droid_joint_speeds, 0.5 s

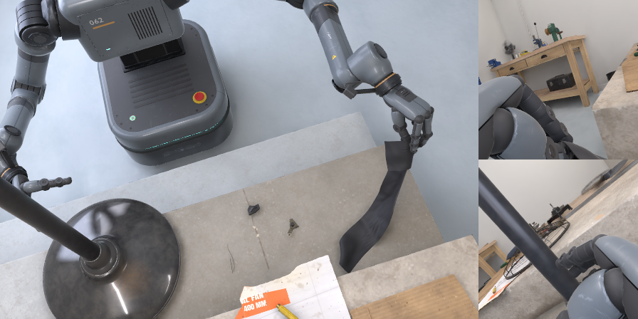R joints -8 30 18 129 77 -47 49, 542 -269 221, 35 92 -18, 94 -34 9, 96, tips 17 -13 122, 29 106 124, 6 107 125, -18 107 121. L joints 14 71 -5 90 29 -37 66, 680 571 236, 62 -1 -79, -67 -54 -51, 0, tips 18 -38 124, 24 -51 125, 6 -47 124, -14 -43 56. Torso joints 152. Camera 1102 163 1302, -44 1 -90, 27 95 -12

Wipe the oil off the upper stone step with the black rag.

[0.00, 0.00, 0.00, 0.00, 0.00, 0.00, 0.01, 0.00, 0.000, 0.000, 0.000, 0.000, 0.000, 0.000, 0.000, 0.000, 0.000, 0.000, 0.000, 0.000, 0.03, 0.31, 0.12, 0.13, 0.35, -0.18, -0.05, 1.00, 0.003, -0.022, -0.012, 0.000, 0.012, -0.007, 0.000, 0.010, -0.008, 0.000, 0.000, 0.000, -0.001]
